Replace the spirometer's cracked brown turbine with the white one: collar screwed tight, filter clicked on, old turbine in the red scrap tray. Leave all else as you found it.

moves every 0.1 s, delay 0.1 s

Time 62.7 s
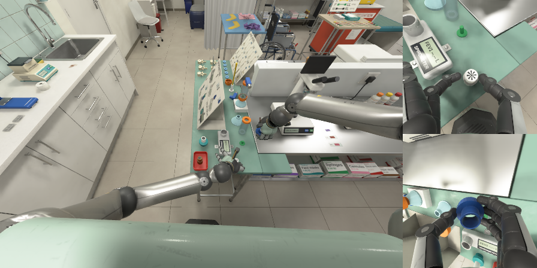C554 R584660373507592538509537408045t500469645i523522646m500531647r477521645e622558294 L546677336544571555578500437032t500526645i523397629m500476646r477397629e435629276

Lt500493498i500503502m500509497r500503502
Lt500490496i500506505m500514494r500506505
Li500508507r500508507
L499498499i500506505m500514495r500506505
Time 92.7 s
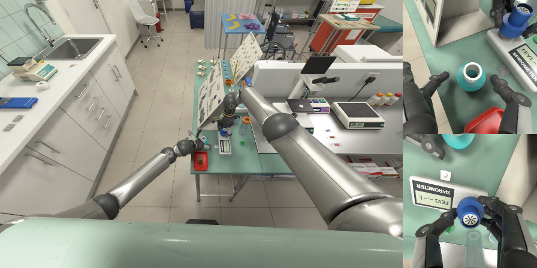C554 R536674383501600499480501598045t500469644i523523645m500532647r477521645e558583315 L503682371539571560584499446079t500549645i523397629m500452647r477397629e421629269

R500500497500533500500
R500500498499515500500
hold
R500500497500500500500
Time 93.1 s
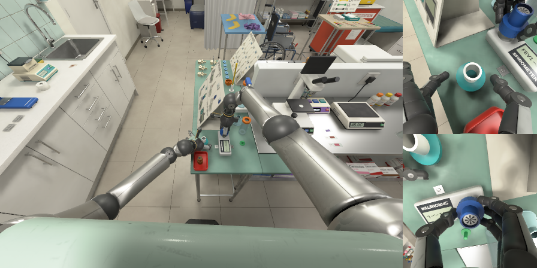C554 R536674383500600499518501598045t500469644i523523645m500532647r477521645e559584314 L503682371539571560584499446079t500549645i523397629m500452647r477397629e421629270

hold
hold
hold
R501499498t500510498i500496499m500491499r500498500
R502499498500498500500t500499500i500499500m500499500r500499500
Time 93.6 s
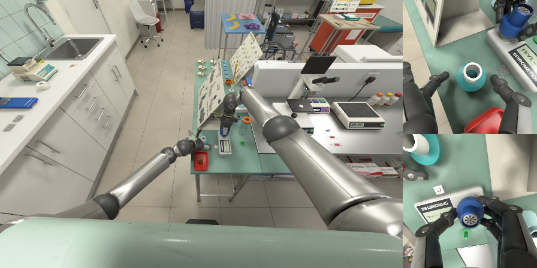C554 R536674383500600499519501598045t500469644i523523645m500532647r477521645e559585314 L503682371539571560584499446079t500549645i523397629m500452647r477397629e421629270

Ri500501500m500501500r500501500
hold
R501499498500499501500t500500499i500501500m500501500r500502500
R501499498500496501500i500502500m500501500r500502500
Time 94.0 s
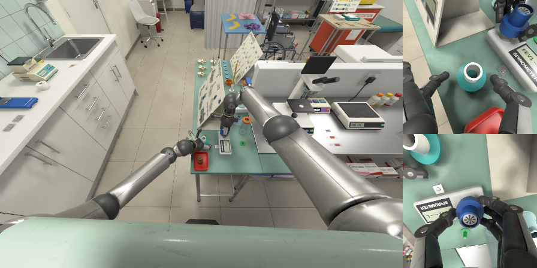C554 R536674383501600499517501598049t500467645i523524645m500533647r477522645e560584314 L503682371539571559584499446079t500549645i523397629m500452647r477397629e421629269

R501498498500483500500t500496500i500506500m500505500r500507500
R500498498500468500500t500491500i500515500m500508500r500514501
R500499497501456500500t500486501i500517501m500510500r500517502
R500499497501448500500t500490501m500508500r500514502
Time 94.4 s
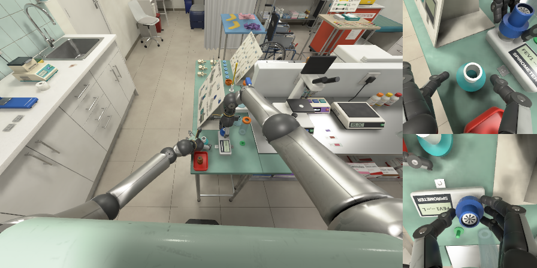C554 R536674383500600498492502600056t500464644i523530646m500537647r477528645e558583315 L503682371539571559584499446079t500549645i523397629m500452647r477397629e421629269

R500498497500446500500t500496501i500506501m500504500
R500497497500446500500t500499500i500502500m500501500r500504500
R500498496501445500500m500499500
R501499497501445500500
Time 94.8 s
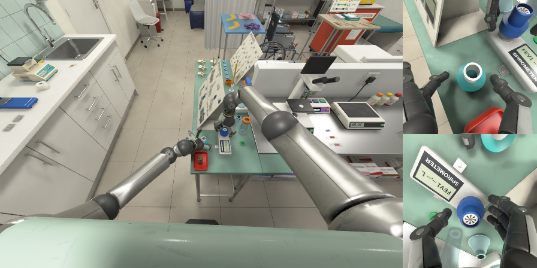C554 R536674383501600499423502564071t500455645i523543647m500544647r477542647e558581315 L503682371539571560584499446079t500549645i523397629m500452647r477397629e421629269

R501499497501444500500
R501498497501445500500
R501499496500446500500
R500499497500447500500
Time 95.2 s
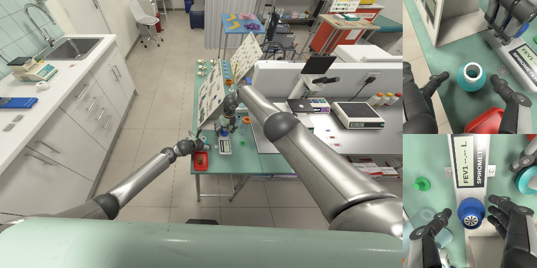C554 R536674383501600501401502486071t500455645i523543647m500543647r477543647e560582315 L503682371539571559584499446079t500549645i523397629m500452647r477397629e421629269

R500498497501451500500
R501498497501459500500
R502499497500476500500
R501498498500492500500
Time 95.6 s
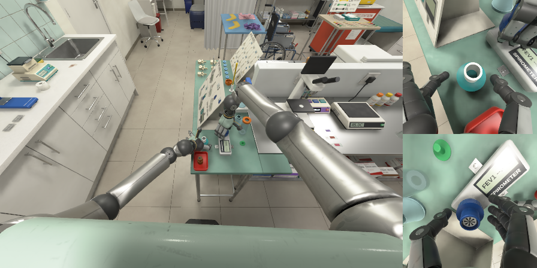C554 R537674383501600501435502424071t500455645i523543647m500543647r477543647e561581315 L503682371539571559584499446079t500549645i523397629m500452647r477397629e421629269

hold
R500499497
hold
hold
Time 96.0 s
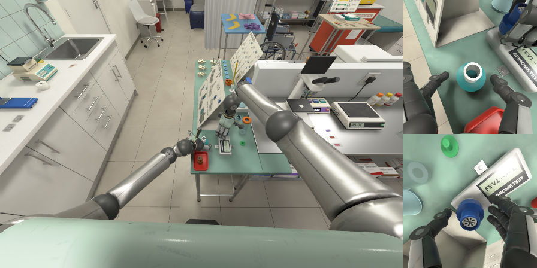C554 R537674383501600501440501420071t500455645i523543647m500543647r477543647e561581316 L503682371539571559584499446079t500549645i523397629m500452647r477397629e421629269

hold
R501499498
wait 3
R498498498
R496498499
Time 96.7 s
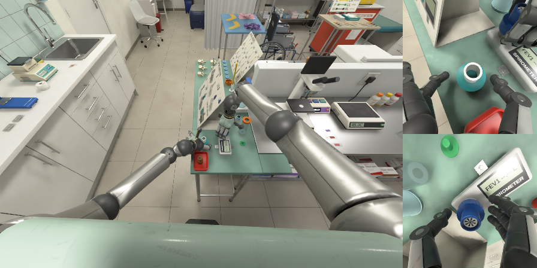C554 R537674383501600501440501420071t500455645i523543647m500543647r477543647e560581316 L503682371539571559584499446079t500549645i523397629m500452647r477397629e421629269

hold
R499498497
hold
hold
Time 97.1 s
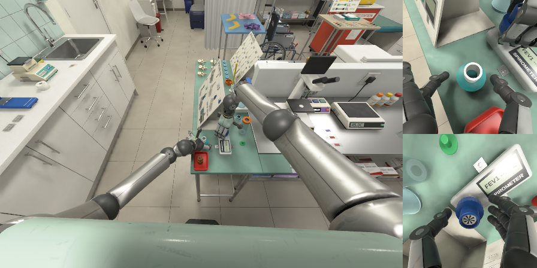C554 R536674383501600501440501420071t500455645i523543647m500543647r477543647e559580316 L503682371539571559584499446079t500549645i523397629m500452647r477397629e421629269

Rt500502500i500498500m500499500r500499500
Rt500505500i500495500m500495500r500495500
Rt500508500i500491500m500492500r500492500
Rt500511500i500489500m500489500r500489500
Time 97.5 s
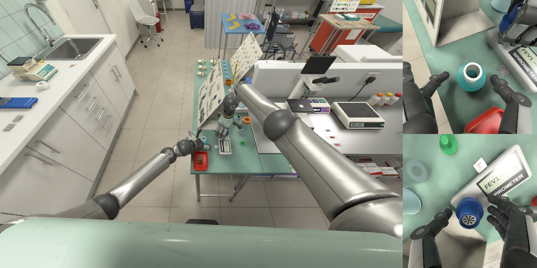C554 R536674383501600501440501420066t500457645i523540647m500541647r477540647e559580316 L503682371539571559584499446079t500549645i523397629m500452647r477397629e421629269

Rt500512500i500488500m500488500r500488500
Rt500512500i500488500m500488500r500488500
Rt500502500i500499500m500499500r500499500
Rt500508498i500499499m500496499r500498499
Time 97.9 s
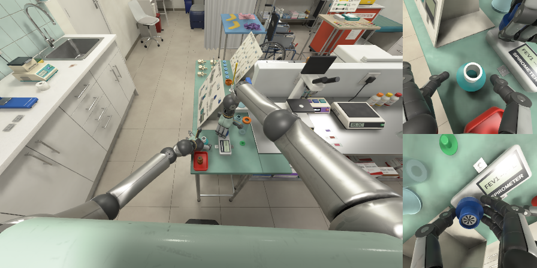C554 R536674383501600501440501420047t500467645i523528647m500531647r477529647e559580316 L503682371539571559584499446079t500549645i523397629m500452647r477397629e421629269

Rt500516495i500496498m500491497r500496498
Rt500521493i500492498m500488497r500491497
R500498497500502500500
R499498497500516500500t500522494i500492499m500483497r500493499
R499498497500532500500t500521494m500483496
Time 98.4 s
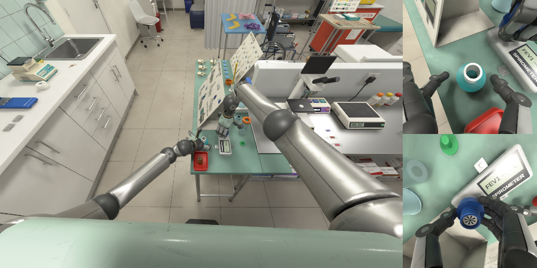C554 R536674383501600501440501420045t500469644i523524645m500532647r477524645e558580316 L503682370539571559584499446079t500549645i523397629m500452647r477397629e421629269

R499498497500543500500
R499498497500550500500
R499498498500554500500i500493498
R499498498500554500500
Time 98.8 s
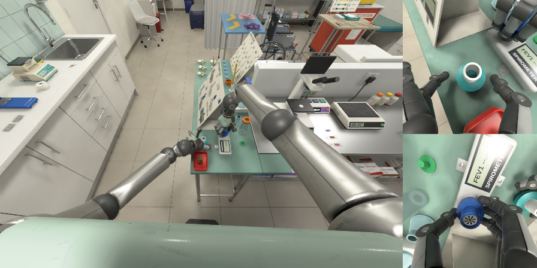C554 R536674384501600500405501468045t500469644i523524646m500532647r477523645e557580316 L503682371538571559584499446079t500549645i523397629m500452647r477397629e421629269

R499498498500546500500
R499498498500539500500
R499499498500536500500e498501500
R499499499500535500500e501504499
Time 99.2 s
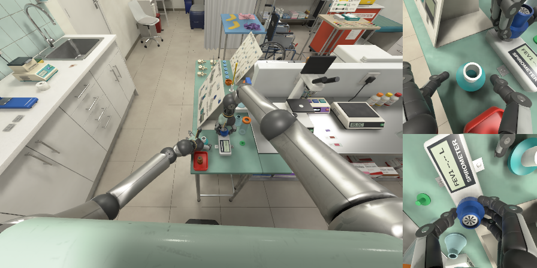C554 R536674384501600499407501536045t500469644i523523646m500532647r477522645e556580316 L503682371539571560584499446079t500549645i523397629m500452647r477397629e421629270

R499498499500535500500
R499499499500535500500
R499499499500535500500
R500499499500535500500
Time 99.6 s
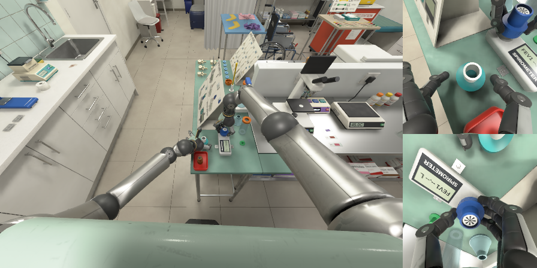C554 R536674384501600499437502578044t500469645i523523645m500531647r477522645e557582315 L503682371538571560584499446079t500549645i523397629m500452647r477397629e421629270

R500499499500536500500
R500499499500536500500
R500499499500538500500
R500499498500490500500
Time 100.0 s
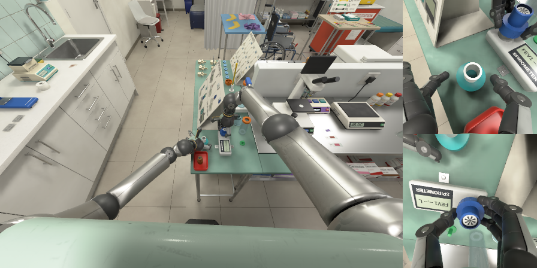C554 R536674384500600498483502599045t500469645i523522645m500531647r477522645e558584315 L503682371539571560584499446079t500549645i523397629m500452647r477397629e421629270

hold
hold
Ri500491498r500500499
hold
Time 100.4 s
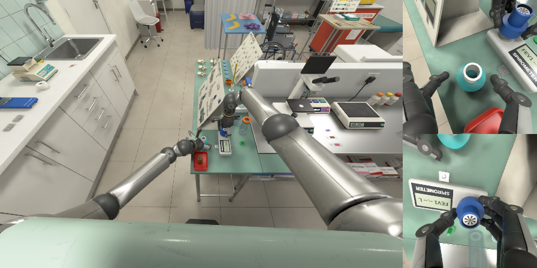C554 R536674383501600498476502597044t500469645i523525646m500531646r477520645e558583315 L503682371539571560584499446079t500549645i523397629m500452647r477397629e421629270

R500499498500500500500
hold
hold
hold
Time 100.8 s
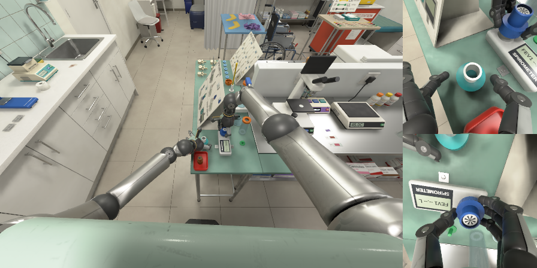C554 R536674384500600498478502597044t500469645i523524646m500531646r477520645e558583315 L503682371539571560584499446079t500549645i523397629m500452647r477397629e421629270

R500499498500497500500
Rt500519495i500492498m500485497r500500501e502507497
R500499498500497500500t500518495r500501501e505516493
Rt500517495i500493498m500486497e504518492
Rt500516496e501518491
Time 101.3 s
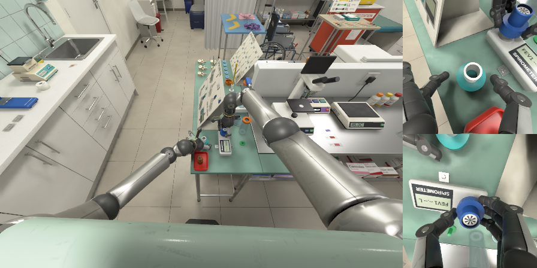C554 R536674384500600498477502597044t500469645i523524646m500531647r477520645e560587313 L503682371539571560584499446079t500549645i523397629m500452647r477397629e421629270

Rm500486498r500502500e499518490
Re497519488
Ri500493498e495519488
R501499498e494519488
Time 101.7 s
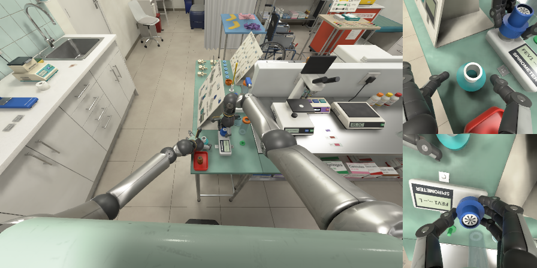C554 R536674383500600498476502597045t500469645i523525646m500532647r477521645e560596308 L503682371539571560584499446079t500549645i523397629m500452647r477397629e421629270

Re493517488
R501500498e493515488
Re494513489
Re494511490
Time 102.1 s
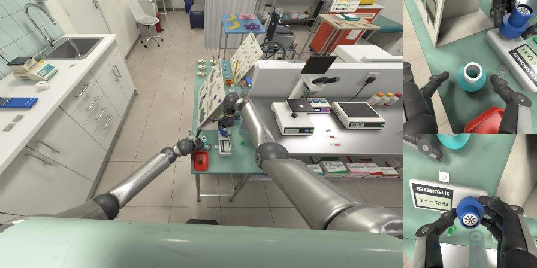C554 R536674383500600498476502597045t500469645i523525646m500532647r477521645e557604302 L503682371539571559584499446079t500549645i523397629m500452647r477397629e421629270

Rt500515496m500486497e495509491
R502500498e495507493
R502500499500498499500e496506494
Re496504495
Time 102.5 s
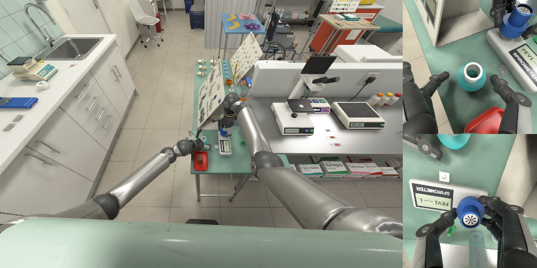C554 R536674383500600498476502597045t500469645i523525646m500532647r477522645e554610297 L503682371539571559584499446079t500549645i523397629m500452647r477397629e421629270

hold
Re497501498
Rt500512497i500494498m500489498 Lt500498500m500502500
R502500498500498499500t500504499i500498499m500496499 Lt500494500m500505500
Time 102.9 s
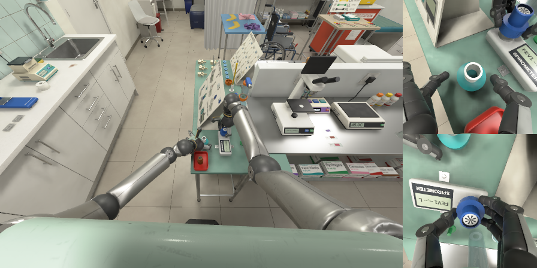C554 R536674383500600498476502597045t500469645i523525646m500532647r477522645e552612295 L503682371539571559584499446079t500549645i523397629m500452647r477397629e421629270

R501500499500496499500t500499500i500500501m500500501 Lt500491500m500508500
R501500499i500500501m500501500 Lt500489500m500510500
Rt500499500i500501500r500501500 Lm500511500
Rt500499500r500502500 Lt500492500m500512500
